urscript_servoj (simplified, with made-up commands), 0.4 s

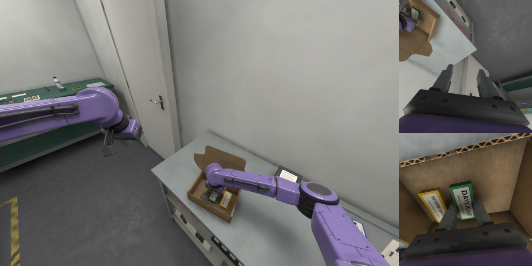R joints 66 35 91 95 -91 -98 130, 510 -133 22, 14 -11 -98, 59 81 -1, 39. L joints 154 39 42 105 -38 -75 57, 532 190 383, 37 -7 -93, 17 98 0, 57. Torso joints 833. Base. Camera 137 -8 714, 80 -8 -60, -10 -100 0
right: servoj([1.1560, 0.6073, 1.5938, 1.6644, -1.5868, -1.7142, 2.2678])
right: rq_move(150)
left: servoj([2.6895, 0.6797, 0.7260, 1.8407, -0.6599, -1.3089, 0.9951])
left: rq_move(102)
set_torso([0.833])
set_base([0.000, 0.000, 0.0000])

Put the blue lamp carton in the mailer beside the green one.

right: servoj([1.1592, 0.6071, 1.5923, 1.6641, -1.5846, -1.7144, 2.2680])
right: rq_move(114)
set_base([0.000, 0.000, 0.0005])
